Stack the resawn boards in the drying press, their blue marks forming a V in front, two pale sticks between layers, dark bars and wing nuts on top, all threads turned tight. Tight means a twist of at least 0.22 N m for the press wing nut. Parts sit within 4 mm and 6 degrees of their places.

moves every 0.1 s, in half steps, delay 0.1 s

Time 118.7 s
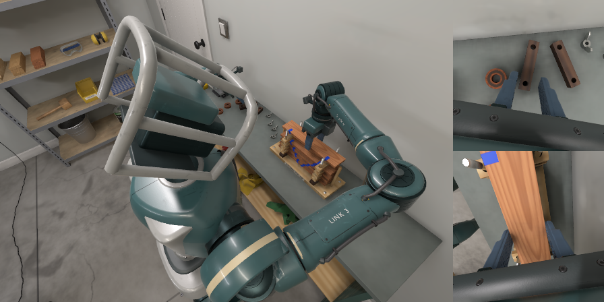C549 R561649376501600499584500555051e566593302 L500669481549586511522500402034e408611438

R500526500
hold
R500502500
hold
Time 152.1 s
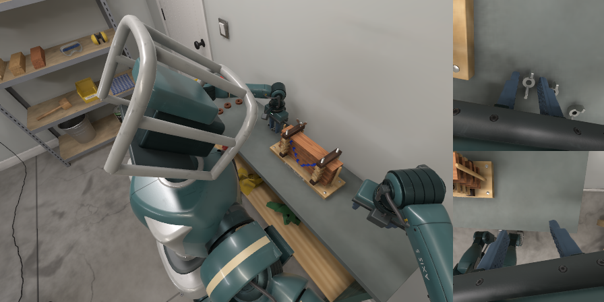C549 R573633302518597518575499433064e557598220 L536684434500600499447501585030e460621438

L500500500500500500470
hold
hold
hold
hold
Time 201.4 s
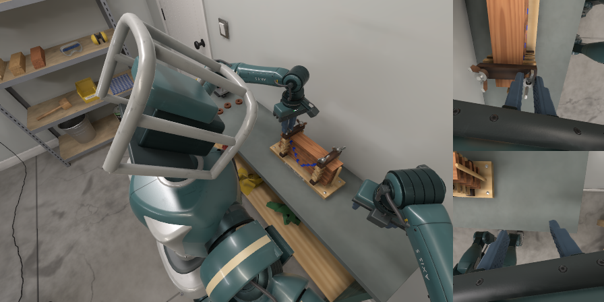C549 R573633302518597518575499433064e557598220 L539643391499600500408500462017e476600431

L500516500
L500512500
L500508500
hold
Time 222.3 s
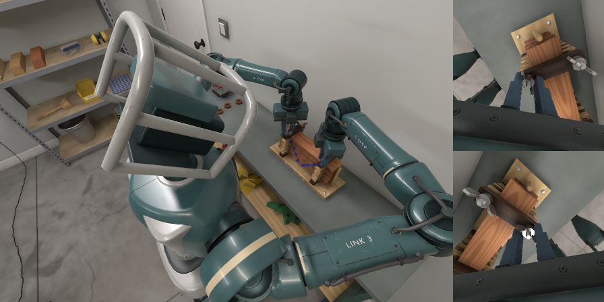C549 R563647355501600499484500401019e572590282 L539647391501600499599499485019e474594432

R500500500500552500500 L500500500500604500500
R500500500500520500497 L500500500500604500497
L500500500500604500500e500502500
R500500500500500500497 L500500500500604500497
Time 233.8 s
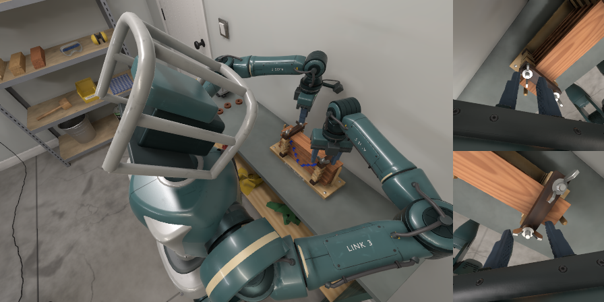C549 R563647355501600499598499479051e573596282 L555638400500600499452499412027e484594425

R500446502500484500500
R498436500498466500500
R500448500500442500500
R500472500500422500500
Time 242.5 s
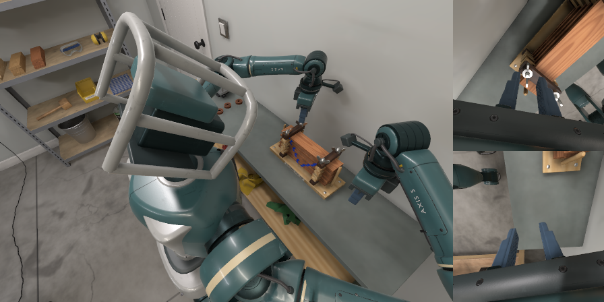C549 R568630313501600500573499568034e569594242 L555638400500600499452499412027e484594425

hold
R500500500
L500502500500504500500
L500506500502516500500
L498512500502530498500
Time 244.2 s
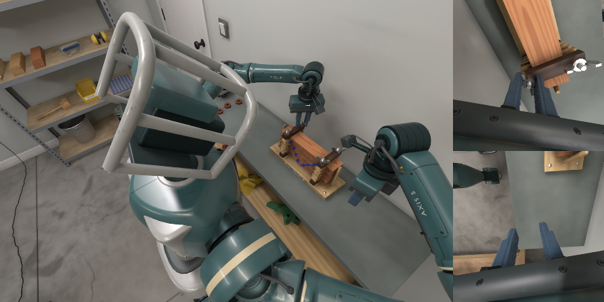C549 R568630313500600500573500568034e568594241 L554647401500600500401500515019e483600426

L500498498500604500497
L502498498500604500500
L502498498500604500497
L502498498500604500497
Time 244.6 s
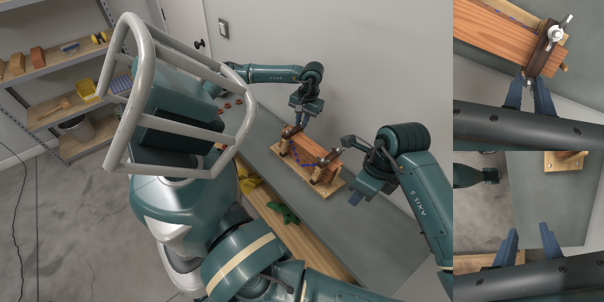C549 R568630313500600499573500568034e568594241 L554647401500600500437500578018e483601426

L502498498500604500497
L502498498500598500497
L502498498500564500500
L502498498498526500497
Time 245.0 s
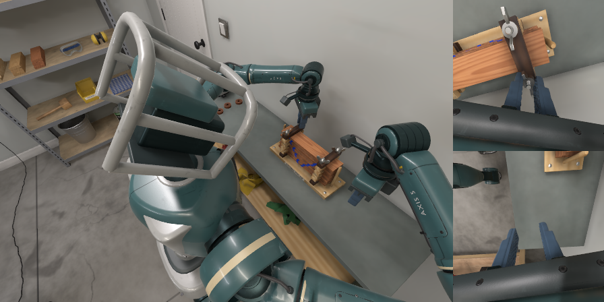C549 R568630313500600500573500568034e568594241 L554647401500600500504500600017e483601426

hold
L502498498500500500497
L502498498500500498497
L502498498500500498497
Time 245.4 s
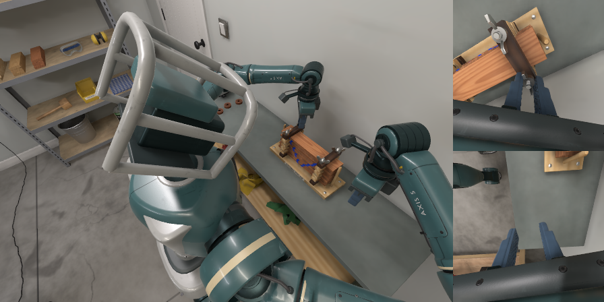C549 R568630313500600500573500568034e568594241 L554647401500600500515500599017e484601426

L502498498500500500497
L502498498500500500497
L502498498500500500526
L502494498500496498500e500492500
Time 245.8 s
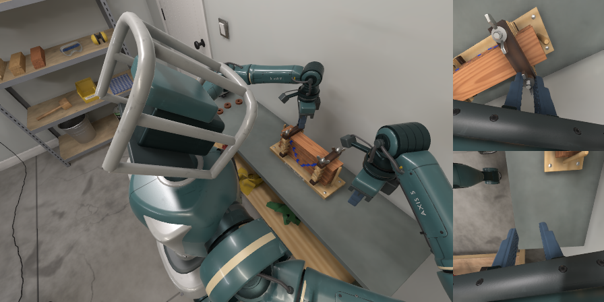C549 R568630313500600500573500568034e568594241 L554647401500600500515500599017e484601426

L500490500500486500500e496486500
L500480500500470500500
L500474500500452500500
L500474500500424500500
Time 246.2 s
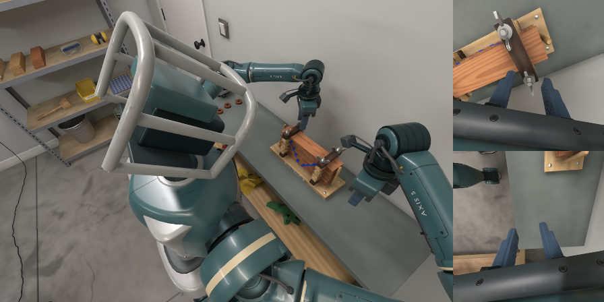C549 R568630313500600500573500568034e568594241 L554644401500600500504500600043e484599426

R498500504500498500497 L500482500500400500500
R494496523500496500500 L500490500500390498500
R492494545500492500497 L500496500500388498500
R493496573500488500500 L500500500498388500500
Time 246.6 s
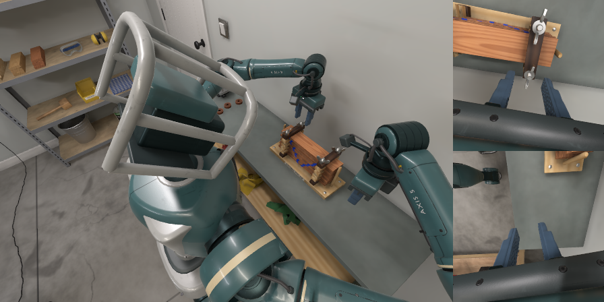C549 R567630315500600500572500569031e569593243 L554640400500600501443500582043e484597425

R497502595500484500500 L500502500498388500500
R506508606500484500500 L500500500500390500500
R514514605500486500500 L500500502500390500500
R520522605500486500500 L500500500500390498500
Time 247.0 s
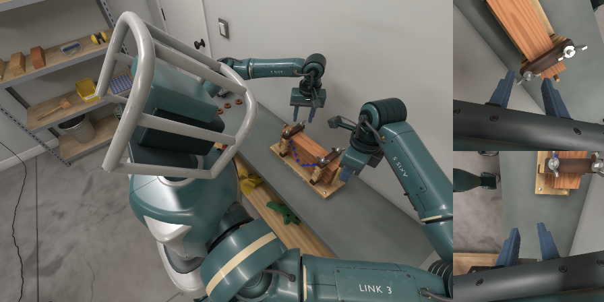C549 R568630333500600499565500576028e573592261 L554640401500600500401500515043e483596425

R526526602502486500500 L500500500500390498500e498488500
R531530597502488498500 L500500500500390500500
R535530589502490498500 L500500500500394500500
R531526571502492500500 L500500500500420500500
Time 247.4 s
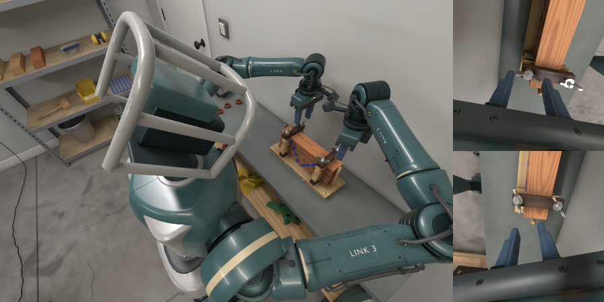C549 R573635354501600499557501582028e573593281 L554640401500600500420500440043e483594425

R523520550500494500500 L500502500500450500500
R512512525 L500514500500476500500
R505504510 L500528498
L500530500
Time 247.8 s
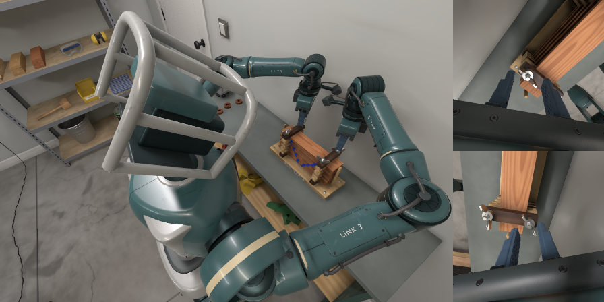C549 R578639365500600498554501584028e570595293 L554641401500600500452500412043e483594425

L500524500500502500497
L500514500500504500500
L500506500500506500497
L500500500500506500500
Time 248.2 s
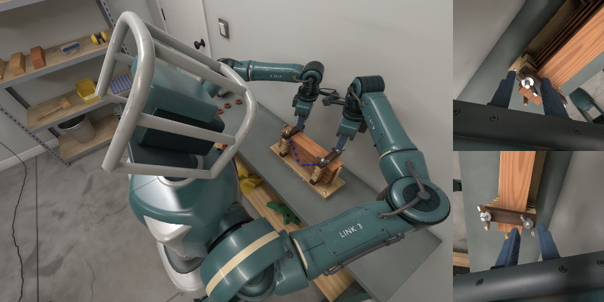C549 R578639365501600499554501584028e570595293 L554646401500600500451500413040e483597426

L500500498500508500497
L500500498500508500500
L500500496500508500497
L500500496500510500500
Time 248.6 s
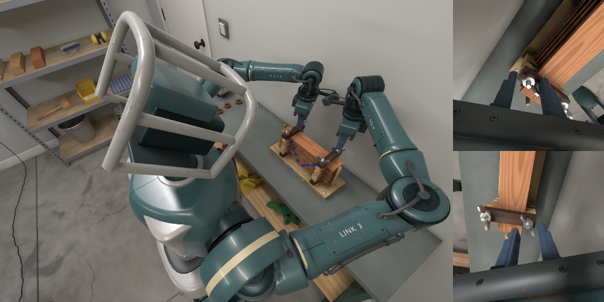C549 R578639365501600499554500584028e570595293 L554647401500600500447500415036e483597426

L500500496500510500497
L500500496500510500500
L500500496500508500497
L500500496498510500500
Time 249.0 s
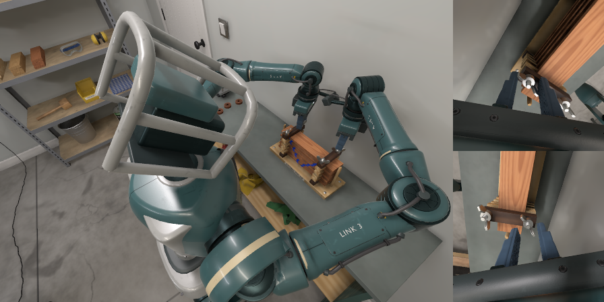C549 R578639365501600499554500584028e570595293 L554647401500600500443501418032e483597426

L500500496498510500497
L500500496500510500500
L500500496500510500497
L500500496500512500497
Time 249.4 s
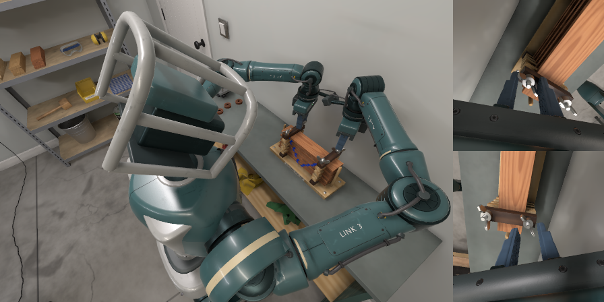C549 R578639365501600499554500584028e570595293 L554647401500600500439500421030e483597426

L500500496500512500497
L500500496500512500500
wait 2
L500500496500512500510
L500500496500512500507
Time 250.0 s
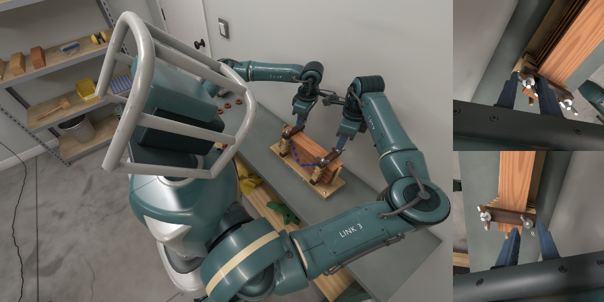C549 R578639365501600499554500584028e570595293 L554647401500600500438500421030e483597426

hold
hold
R502508500 L502488500
R502526498500504500500 L500466500
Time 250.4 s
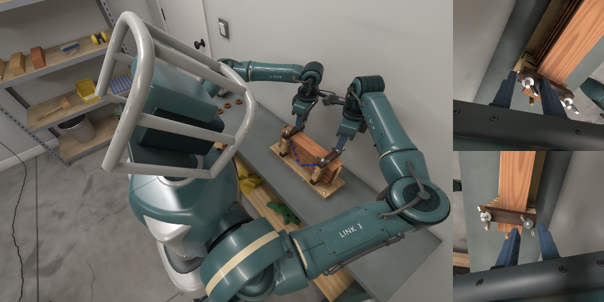C549 R578639365501600499554500584028e570595293 L554647401500600500435500424037e483597426

R500538498500506500500 L491444509
R500536498 L474434525
R500524500500516500497e502504496 L449440539
R500512502500544500500 L426458543
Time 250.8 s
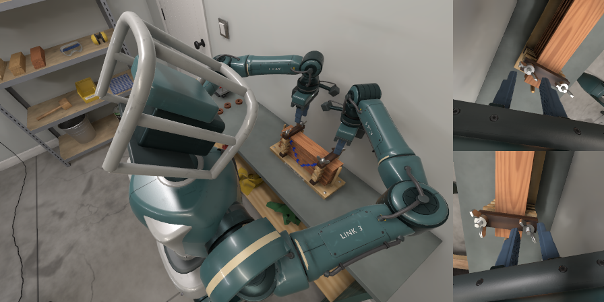C549 R579645365501600499556500583028e571598292 L552637403501600500434501425037e481593427

R500502500500564500497 L407474541
R500500500500570500497 L401484531
R500500500500572500497 L395488520
R500500500500572500497 L395492512
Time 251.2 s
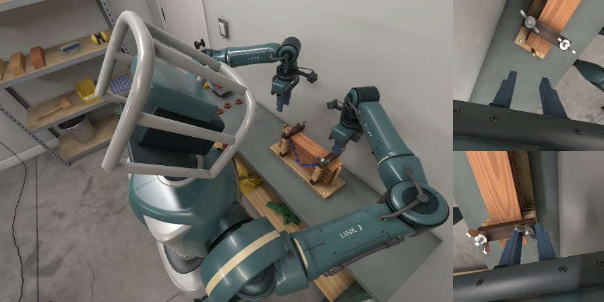C549 R579647365501600499583500555022e571597292 L534630412501600500434501425037e464591436

R500500500500556500497 L396496506
R500500500500528498497 L400498501e409504515
R500500500500508498497 L413500498
R500500500500502500497 L432502498
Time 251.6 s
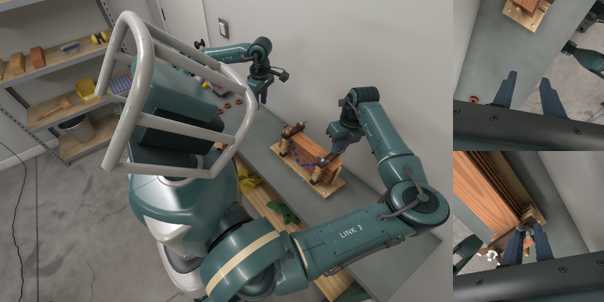C549 R578647365501600499598499520018e571597292 L512629414501600501434501425037e444593441

R500500500500500500497 L458502498
R500500500500500500497
R500500500500500500497 L496500498
R500500500500500500497 L500500500
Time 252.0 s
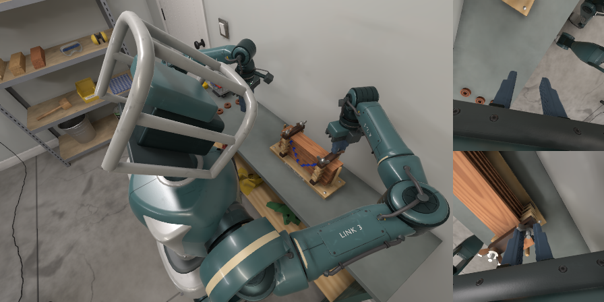C549 R578647365501600499598499519017e571597292 L502629414501600500434501425037e435594442

R500500500500500500497
R500500500500500500497
hold
R500500500500500500497 L500502502
L500502504
hold
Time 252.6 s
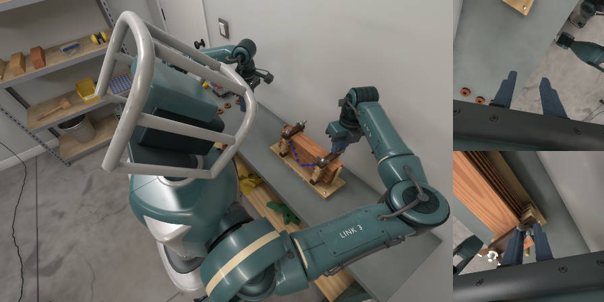C549 R578647365501600499598499519017e571597292 L502629414500600500434500425037e435594442

hold
hold
R500500500500516500500
R500500500500528500500
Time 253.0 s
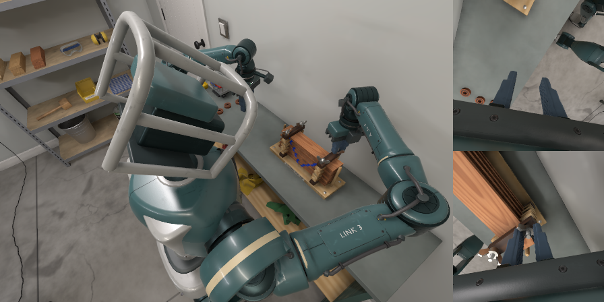C549 R578647365501600499598499518017e571597292 L503629414500600500434500425037e435594442

R500500500500522500500
hold
hold
R500496500500494500519
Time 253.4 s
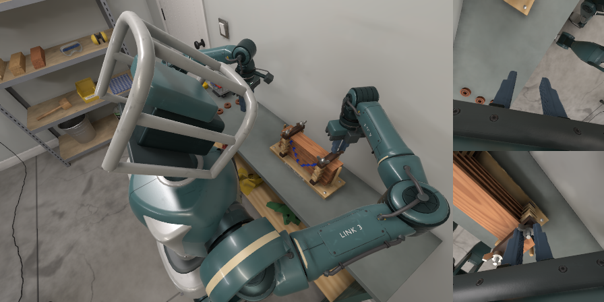C549 R578647365501600499600499506017e571597292 L503629414500600500434500425037e435594442

R500490500500486500500
R500478500500470500500
R500472500500452500500
R500474500500424500500
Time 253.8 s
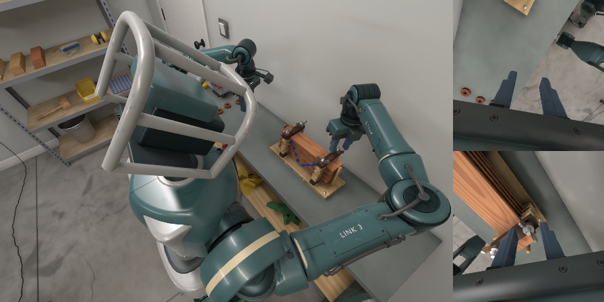C549 R578644365501600499598499521036e571596292 L503629414500600500434500425037e435594442

R500482500500400500500
R500490500500388500500
R500498500500388500500
R500502500500388500500
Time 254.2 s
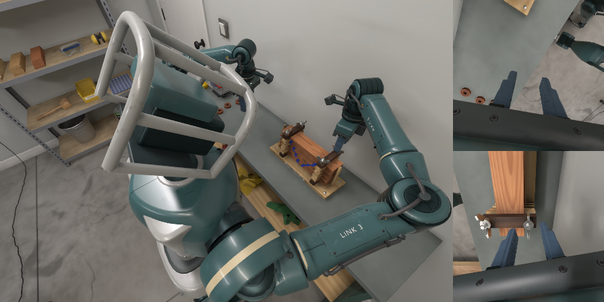C549 R578640365501600499560500580036e570595292 L503629414500600500434500425037e435594442

R500502500500388500500
R502500500500388500500
R502500500500388500500
R500500500500386498500
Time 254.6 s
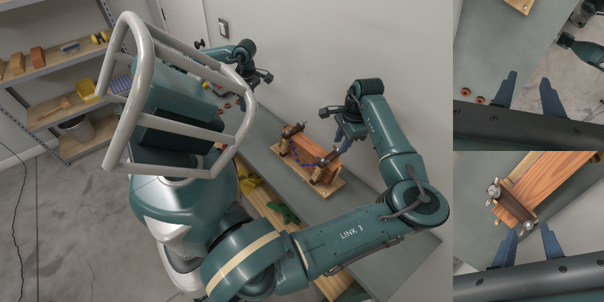C549 R579640365501600499483501599036e571597292 L503629414500600500434500425037e435594442

R498500500500388498500e500498498
R500500500500388500500
R500500500500392500500
R500500500500420500500
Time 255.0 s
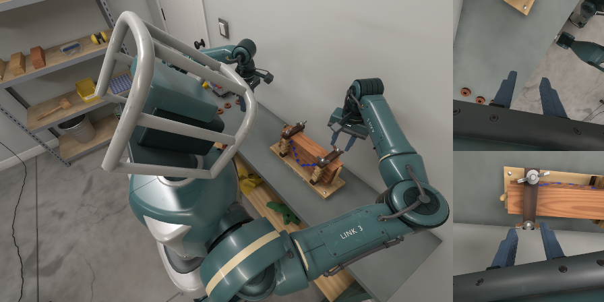C549 R579640365501600500416501555036e571597292 L502629414500600500434500425037e435594442

R500502500498450500500
R500514500498478500500
R500528500
R500532500
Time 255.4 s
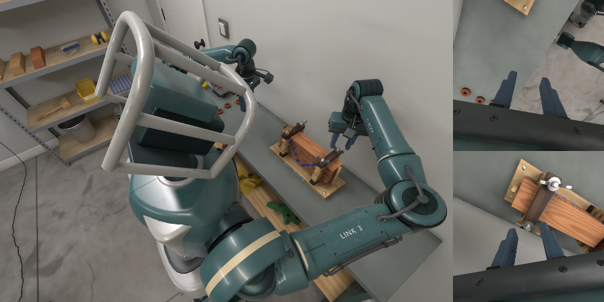C549 R578642365501600499403501526036e571598293 L502629414500600500434500425037e435594442

R500524500502500500497
R500514500502504500500
R500506500500510500497
R500500500500514500500
